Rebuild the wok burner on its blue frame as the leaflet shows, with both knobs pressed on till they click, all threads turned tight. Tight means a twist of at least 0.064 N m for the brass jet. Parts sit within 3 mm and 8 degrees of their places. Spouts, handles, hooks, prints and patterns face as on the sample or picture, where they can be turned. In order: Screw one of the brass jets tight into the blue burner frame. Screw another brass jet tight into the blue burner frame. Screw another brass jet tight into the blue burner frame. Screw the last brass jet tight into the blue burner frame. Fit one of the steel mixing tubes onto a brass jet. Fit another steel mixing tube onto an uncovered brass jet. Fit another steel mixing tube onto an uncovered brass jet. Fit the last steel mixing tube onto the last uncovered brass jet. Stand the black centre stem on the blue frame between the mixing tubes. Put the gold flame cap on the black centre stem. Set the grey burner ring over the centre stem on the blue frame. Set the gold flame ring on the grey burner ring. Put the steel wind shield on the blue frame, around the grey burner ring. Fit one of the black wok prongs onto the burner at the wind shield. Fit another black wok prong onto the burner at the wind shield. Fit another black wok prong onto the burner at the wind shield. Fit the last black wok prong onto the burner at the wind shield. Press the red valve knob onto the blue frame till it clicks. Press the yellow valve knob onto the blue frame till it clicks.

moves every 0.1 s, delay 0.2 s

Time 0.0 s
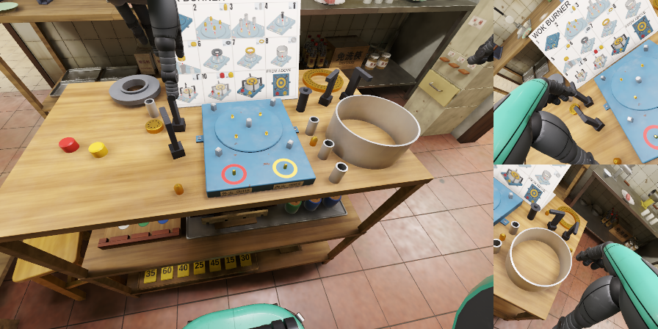C551 R600536325500600501482499598096t515488623i521606624m504606625r487607622l472604602e627545243 L473538323500600500519500402096t515512623i521394624m504394625r487393622l472396602e401511268 E490542

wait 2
Ri501500500r500489501l500498501
Ri502500500m501500500r500458494l502476507
Rm502500500r502437467l506446496
Rm502500500r503451448l507440468
Ri501500500l505463455
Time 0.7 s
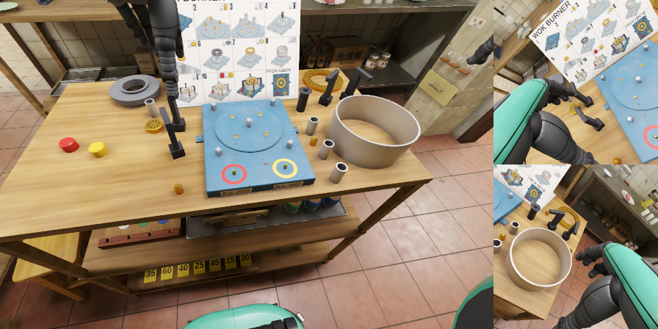C551 R600536325500600501482499598096t515488623i523605624m505606625r487575619l473587608e627545243 L473538323500600500519500402096t515512623i521394624m504394625r487393622l472396602e401511268 E490542

Rl501490466
Rl500501485
Rr500500498l501500496
Rr500501496l500501497
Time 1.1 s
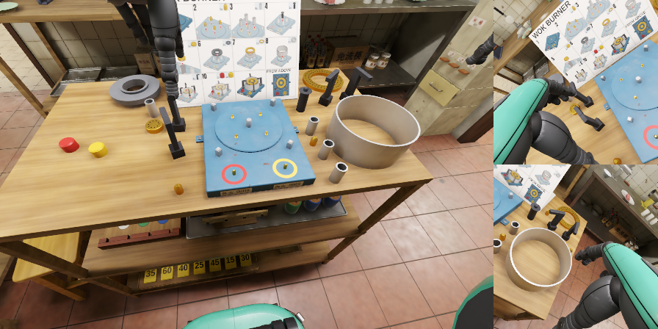C551 R600536325500600501482499598096t515488623i524605624m506606625r490539571l479538564e627545243 L473538323500600500519500402096t515512623i521394624m504394625r487393622l472396602e401511268 E490542

Rr500500498l500500499e498506506
Rr500500498l500501499e496511510
Re495512512
Re495511511
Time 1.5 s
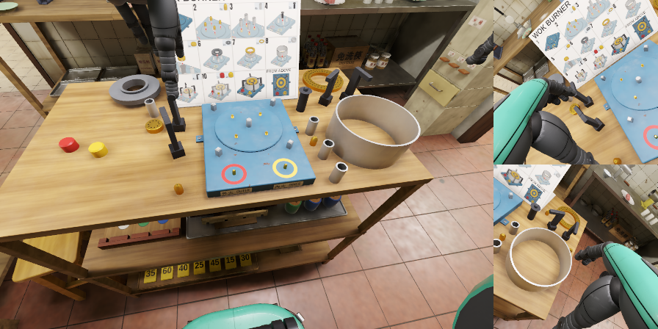C551 R600536325500600501482499598096t515488623i524605624m506606625r490540568l479539560e627546244 L473538323500600500519500402096t515512623i521394624m504394625r487393622l472396602e401511268 E490542

Rr500501499e495512511
Re494512513
Re494511512
R500499500
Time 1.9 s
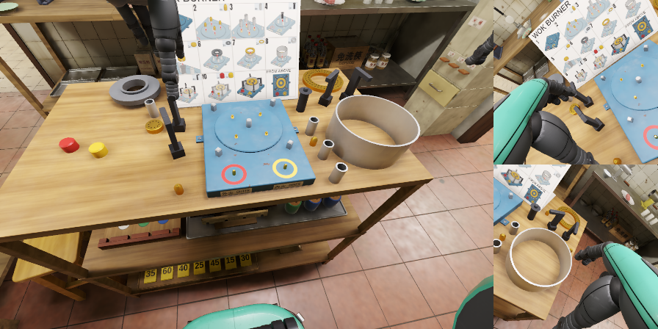C551 R600536325500600501482499598096t515488623i524605624m506606625r490540566l479539560e624551249 L473538323500600500519500402096t515512623i521394624m504394625r487393622l472396602e401511268 E490542

hold
hold
R493504503500492500500t500503501i500494501m500497500e501498498 L488503501
R486508507500482500500t500508501i500489501m500492500e502495498 L474508503
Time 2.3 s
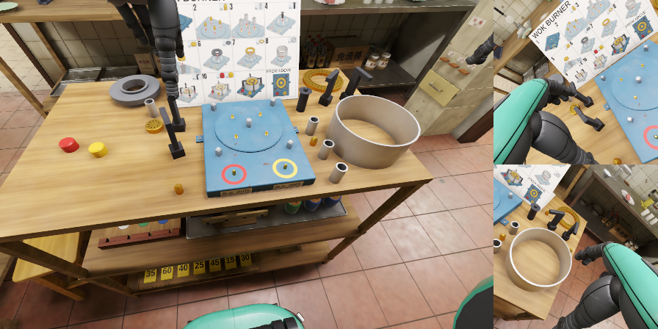C551 R600536325500600501482499598096t515488623i524605624m506606625r490540566l479539560e623554252 L473538323500600500519500402096t515512623i521394624m504394625r487393622l472396602e401511268 E490542

R478513512500472500500t500512501i500486500m500488500e502493500 L458513505
R473515514500466500500t500512500i500488500m500488500 L449516506
R471517515500463501500t500512500i500488500m500488500 L444517507
R470517515500462501500t500512500i500488500m500488500 L444517507500499500500
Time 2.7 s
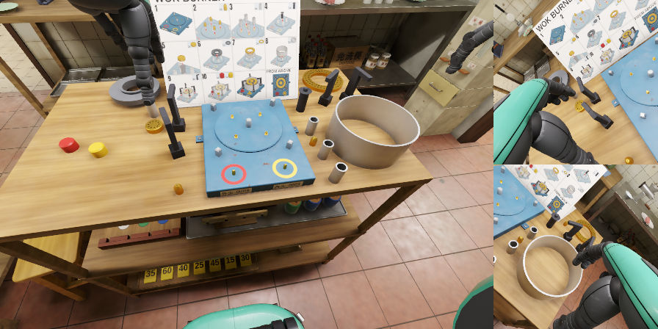C551 R594540328500600500455500590080t515498624i524591625m506596625r490540566l479539560e623552251 L462542324500600500519500402096t515512623i521394624m504394625r487393622l472396602e395514263 E490542

R472517515500464501500t500513500i500495500m500488500 L448516507
R474515514500466501500t500505500i500495500m500495500 L452514506
R478514512500469501500t500503500m500495500e503422499 L456514505
R481513511501472501500t500502500i500498500m500498500e493416505 L458513505e488506474
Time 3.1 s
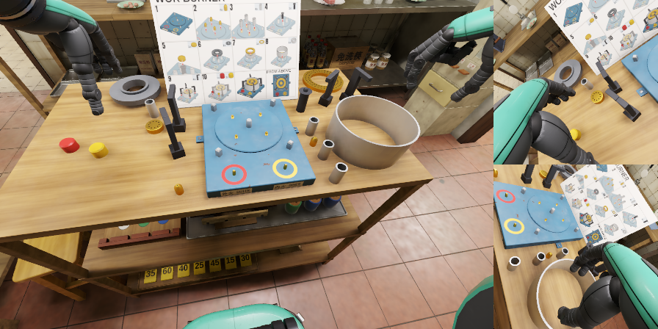C551 R582547334500600500417501556052t515513624i524580625m506581625r490540566l479539560e625543254 L440549326500600500520499402096t515512623i521394624m504394625r487393622l472396602e383522249 E490542

R479513512501473501500t500499500m500499500e483433519 L459512505
R475514514500469502500t500502500i500499500m500499500e475453534 L456512506
R472517516500465501500t501513498i500493499m500493498r500500498l500500498 L452516507
R470519517500462501500t500502500i501500500m500499500r499500500l500500499e465483552 L454516506500499500500
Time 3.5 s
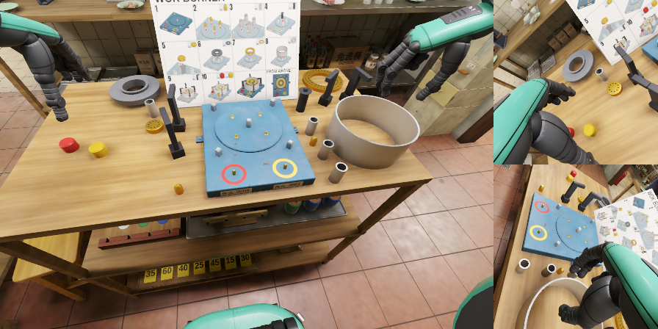C551 R574552339501600500402501519049t515514624i524577625m506579625r490540566l479539560e623513257 L423554328500600500519500402096t515512623i521394624m504394625r487393622l472396602e378525239 E490542

R469518518501461501500i500502500e465499552 L463511505
R471520516500461501500r500500501l500500501e463508550 L479506502
R473523514500462501500
R475528513500464501500 L500499500
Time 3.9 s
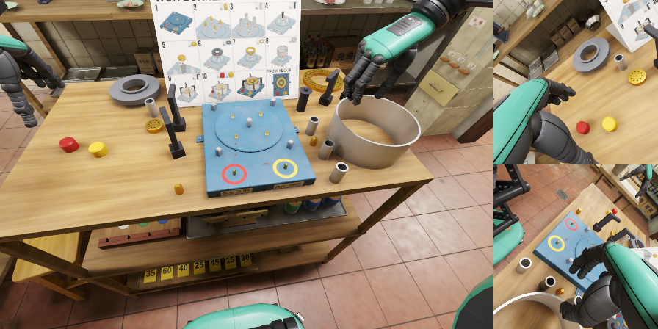C551 R562559345500600500406500466044t515517624i524576625m506577625r490540566l479539559e609504276 L406559330501600500520499402096t515512623i521394624m504394625r487393622l472396602e376527230 E490542

R477533512500468501500
R481540509500478500500 L500500500
R486547507501490500500
R493545504e493524511
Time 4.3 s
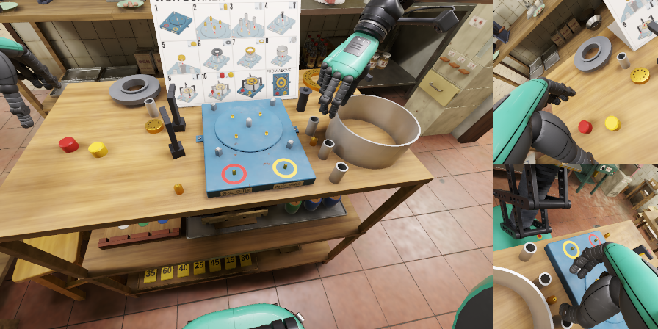C551 R551571351500600499432499426046t515516624i524577625m506577625r490540566l478539560e592509294 L405559330500600500520500402096t515512623i521394624m504394625r487393622l472396602e375528230 E490542

R498535501
R500520499
R500508499
R500501500500500500500
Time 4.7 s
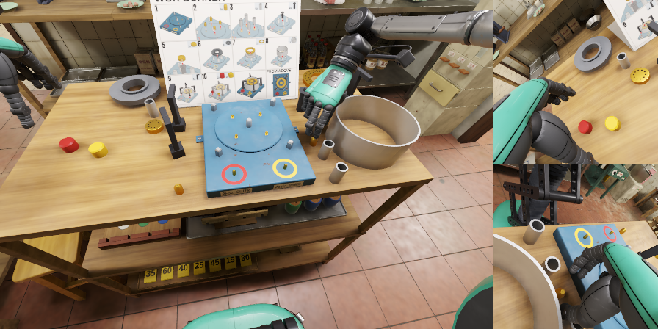C551 R548588352500600500436500423046t515516624i524577625m506577625r490540566l478539560e587518299 L405559330500600500520500402096t515512623i521394624m504394625r487393622l472396602e375528230 E490542

hold
hold
R500506500t500505500i500496500m500496500
R499512500t500506500i500495500m500495500
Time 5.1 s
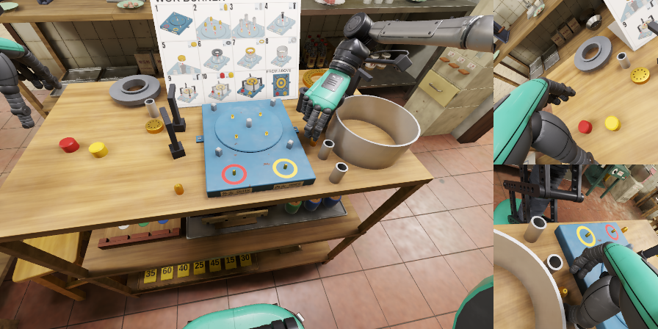C551 R548589352500600500436500423046t515516624i524577625m506577625r490540566l478539560e587519299 L405559330500600500520500402096t515512623i521394624m504394625r487393622l472396602e375528230 E490542

R499516500t500506500i500495500m500495500
R499515500t500505500i500495500m500495500
R500515499t500504500i500496500m500495500
R500512499t500504500i500496500m500495500
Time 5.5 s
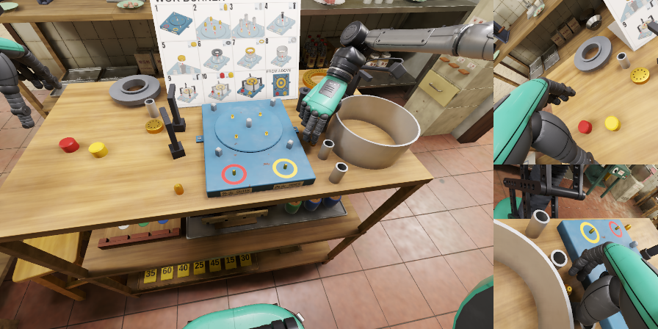C551 R548593352500600500436500423035t515522624i524572625m506573625r490540566l478539560e586520300 L405559330500600500520500402096t515512623i521394624m504394625r487393622l472396602e375528230 E490542

R500507500t500504500i500496500m500495500
Rt500504500i500496500m500495500
R500500500t500505500i500496500m500495500
Rt500505500i500496500m500495500
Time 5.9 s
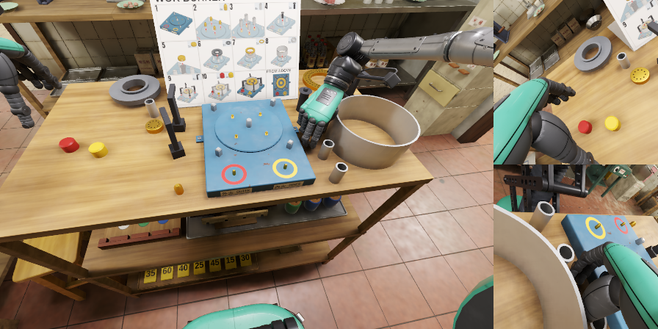C551 R548598352500600500436500423023t515527625i524566625m506566625r490540566l478539560e584521301 L405559330500600500520500402096t515512623i521394624m504394625r487393622l472396602e375528230 E490542

Rt500504500i500495500m500495500
Rt500505500i500495500m500495500
Rt499500500i500495500m500499500
Rt500504499i500499500m500498499
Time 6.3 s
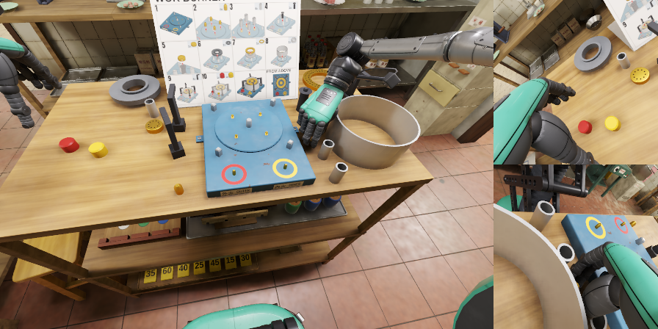C551 R548598352500600500436500423014t515532625i524562625m506560626r490540566l478539560e584521301 L405559330500600500520500402096t515512623i521394624m504394625r487393622l472396602e375528230 E490542

Rt501513496i499496498m500494497r500500498l501500498
Rt502518494i499494497m500492496r500500497
Rt502516495r500500497l501500497
R500493500i498493498m500492497r500500497
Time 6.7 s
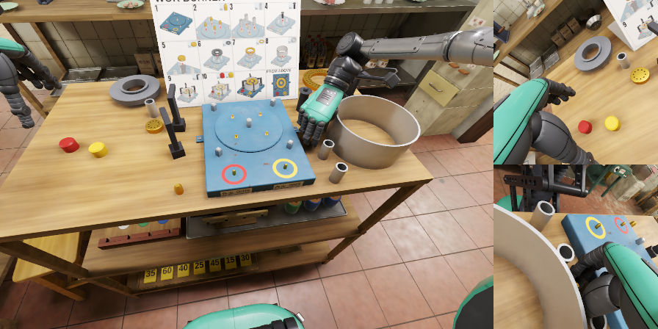C551 R548598352500600500436500423010t515533624i524560625m506559625r490540565l479539559e584521301 L405559330500600500520500402096t515512623i521394624m504394625r487393622l472396602e375528230 E490542

R500482500r500500497l501500498
R500467500t501515495r500500497l500500498
R500456500
R500447500i499492497m499492496r500500497l500500498
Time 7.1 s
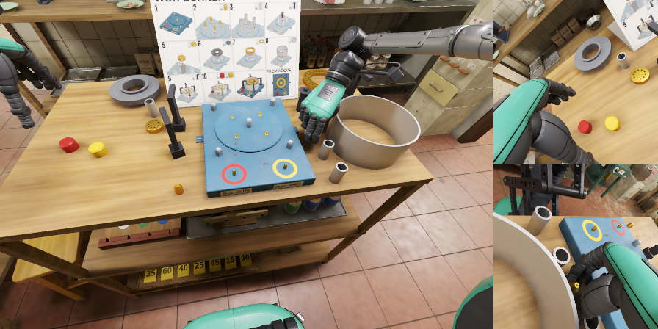C551 R548594352500600500436500423010t516534624i523560625m507559626r490540561l479539556e585520300 L405559330500600500520500402096t515512623i521394624m504394625r487393622l472396602e375528230 E490542

R500445500
R500444500t501518494i499491497m499491496r500501497l500501498
R500445500t502520493i498491497m499490496l500501498
R500445501t502521492i498490496m500489495e498489497
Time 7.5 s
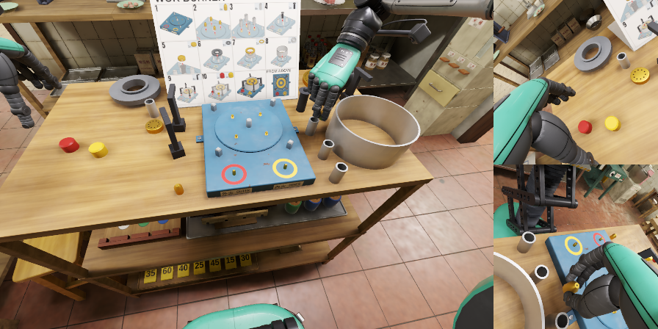C551 R548575352500600500436500424010t516534624i524559625m506558625r490540559l479539554e587512298 L405559330500600500520500402096t515512623i521394624m504394625r487393622l472396602e375528230 E490542

R500446501r499501499l500501499
R501454500
R500464500500499500500r500502499l500501499
R499477500
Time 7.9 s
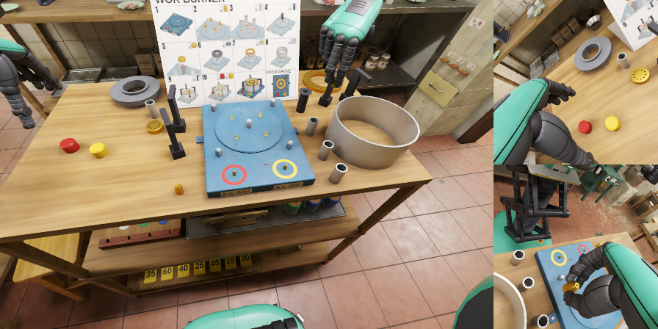C551 R548551353500600500436500424009t516534624i524559625m507558625r490541556l478541551e586507296 L405560330500600500520500402096t515512623i521394624m504394625r487393622l472396602e375528230 E490542

hold
R500498500
hold
hold
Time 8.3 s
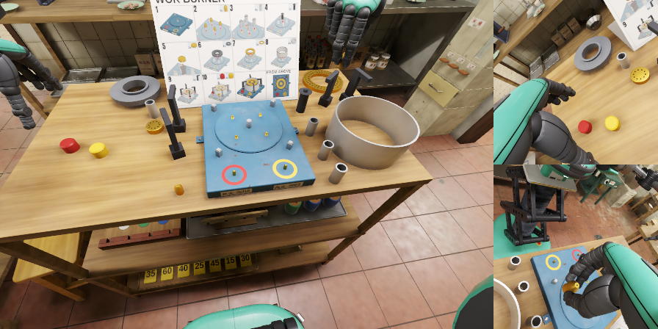C551 R548543353500600500436500423009t516534624i524559625m507558625r490543556l478542551e584504296 L405560330500600500520500402096t515512623i521394624m504394625r487393622l472396602e376528230 E490542

hold
R504499499
R516498498
R533496495e512493491
R548495491e517489485
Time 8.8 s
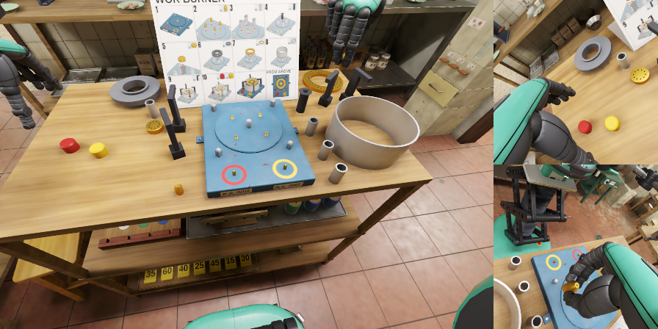C551 R548543353500600500436500423009t516534624i524559625m507558625r490543556l478542551e584504296 L405560330500600500520500402096t515512623i521394624m504394625r487393622l472396602e375528230 E490542

R559495486e521487481
R564497481e525489478
R561499478e524489476
R553501477e521490477
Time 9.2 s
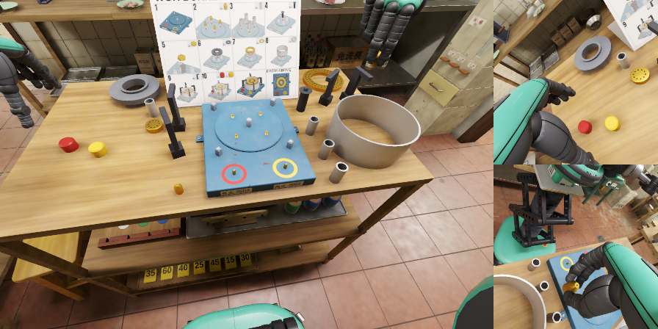C552 R566541349500600500436500423009t516534624i524559625m507558625r490543556l478542551e591500290 L405559330500600500520500402096t515512623i521394624m504394625r487393622l472396602e375528230 E490542

R545502477e517491479
R537503479e515493480
R527504484
R514502492
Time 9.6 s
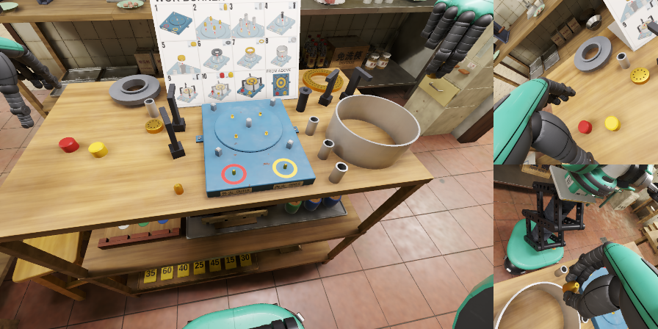C551 R588542341499600500436500423009t516534624i524559625m507558625r490543556l478542551e600496281 L405559330500600500520500402096t515512623i521394624m504394625r487393622l472396602e375528230 E490542

hold
hold
hold
hold
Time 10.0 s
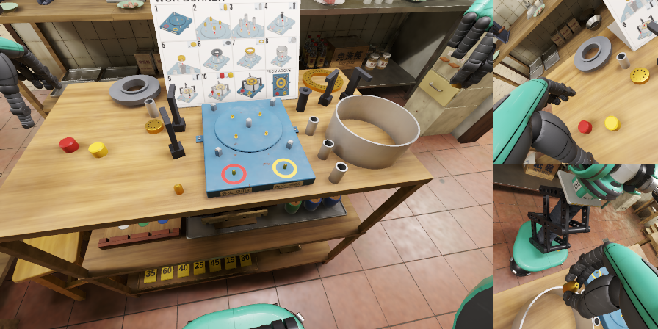C551 R596543337499600500436500423009t516534624i524559625m507558625r490543556l478542551e603495277 L405559330500600500520500402096t515512623i521394624m504394625r487393622l472396602e375528230 E490542

R489504500500498500500
R477508502500496500500
R464513504500493500500e495502507
R455516506500491500500e492504511
